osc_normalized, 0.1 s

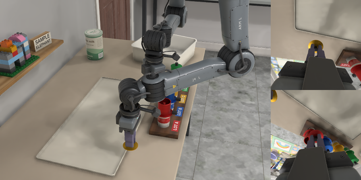R 203 82 177, 0 0 -100, 33 -94 0, 13. L 315 276 88, 0 0 -100, -39 -92 0, 13. Base. Camera 397 1133 830, -10 -85 -52, -99 12 -1

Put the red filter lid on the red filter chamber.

[-0.077, 0.040, -0.005, 0.000, 0.005, 0.023, 0.82, -0.027, 0.018, 0.003, 0.000, 0.000, 0.000, 0.83, 0.000, 0.000, 0.000]
